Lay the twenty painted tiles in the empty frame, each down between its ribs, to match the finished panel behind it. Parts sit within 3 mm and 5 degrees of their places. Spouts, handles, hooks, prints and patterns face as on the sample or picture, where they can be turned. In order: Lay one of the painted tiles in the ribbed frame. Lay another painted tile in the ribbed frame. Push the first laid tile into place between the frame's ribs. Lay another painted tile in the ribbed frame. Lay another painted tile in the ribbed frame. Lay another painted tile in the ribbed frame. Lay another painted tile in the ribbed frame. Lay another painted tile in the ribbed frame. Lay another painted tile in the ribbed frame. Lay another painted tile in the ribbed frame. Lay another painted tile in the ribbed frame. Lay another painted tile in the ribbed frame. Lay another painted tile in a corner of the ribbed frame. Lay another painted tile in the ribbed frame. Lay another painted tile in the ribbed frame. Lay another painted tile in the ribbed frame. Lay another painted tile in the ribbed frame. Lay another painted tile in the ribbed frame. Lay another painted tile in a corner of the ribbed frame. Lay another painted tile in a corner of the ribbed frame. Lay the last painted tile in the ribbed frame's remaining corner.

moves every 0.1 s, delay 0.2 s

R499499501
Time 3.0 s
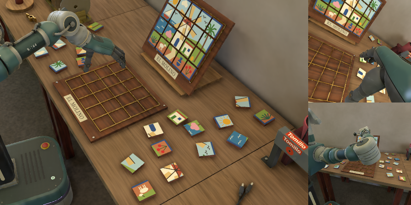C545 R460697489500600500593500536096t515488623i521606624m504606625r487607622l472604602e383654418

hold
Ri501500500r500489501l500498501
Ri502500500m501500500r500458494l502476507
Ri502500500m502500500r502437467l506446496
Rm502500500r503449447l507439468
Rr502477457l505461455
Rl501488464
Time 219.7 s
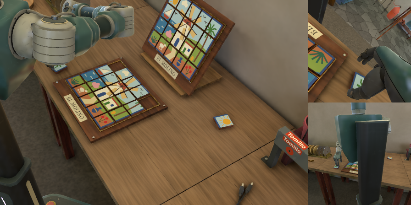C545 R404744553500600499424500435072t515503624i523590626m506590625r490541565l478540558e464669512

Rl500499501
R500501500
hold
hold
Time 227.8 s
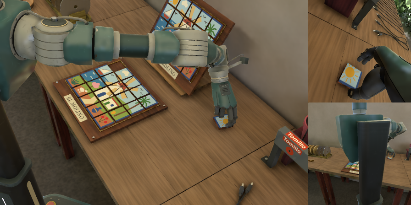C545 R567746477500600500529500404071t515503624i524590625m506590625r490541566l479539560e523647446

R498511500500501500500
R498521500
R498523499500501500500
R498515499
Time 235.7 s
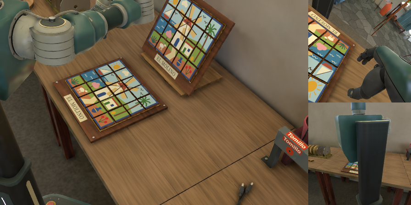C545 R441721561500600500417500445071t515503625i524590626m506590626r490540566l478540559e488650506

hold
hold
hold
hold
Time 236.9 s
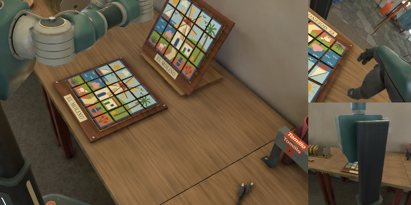C545 R440720561500600500417500445071t515503625i524590626m506590626r490540566l479539560e488650506

done
